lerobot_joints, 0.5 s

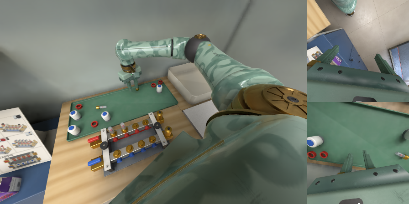R joints 91 44 -92 88 120 -104 73, 519 -266 1006, -2 -2 -100, -7 100 -2, 31. L joints 88 119 -69 137 -118 121 -173, 204 463 1123, 1 1 -100, -50 87 0, 110. Torso joints 378. Base. Head -42 50. Camera 109 -52 1411, 48 -43 -77, -67 -74 0
{"right_j1.pos": 91.4, "right_j2.pos": 44.3, "right_j3.pos": -92.4, "right_j4.pos": 87.7, "right_j5.pos": 120.4, "right_j6.pos": -104.5, "right_j7.pos": 72.6, "right_grip.pos": 28, "left_j1.pos": 88.4, "left_j2.pos": 119.4, "left_j3.pos": -68.7, "left_j4.pos": 136.8, "left_j5.pos": -118.4, "left_j6.pos": 121.1, "left_j7.pos": -172.6, "left_grip.pos": 100, "t1.pos": 378.3, "forward.pos": 0.0, "left.pos": 0.0, "turn_left.pos": 0.0, "pan.pos": -41.9, "tilt.pos": 49.9}

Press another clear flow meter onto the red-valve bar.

{"right_j1.pos": 87.3, "right_j2.pos": 39.4, "right_j3.pos": -88.6, "right_j4.pos": 63.9, "right_j5.pos": 117.4, "right_j6.pos": -102.7, "right_j7.pos": 53.4, "right_grip.pos": 31, "left_j1.pos": 88.4, "left_j2.pos": 119.5, "left_j3.pos": -68.7, "left_j4.pos": 136.8, "left_j5.pos": -118.4, "left_j6.pos": 121.1, "left_j7.pos": -172.6, "left_grip.pos": 100, "t1.pos": 378.3, "forward.pos": 0.0, "left.pos": 0.0, "turn_left.pos": 0.0, "pan.pos": -41.9, "tilt.pos": 49.9}
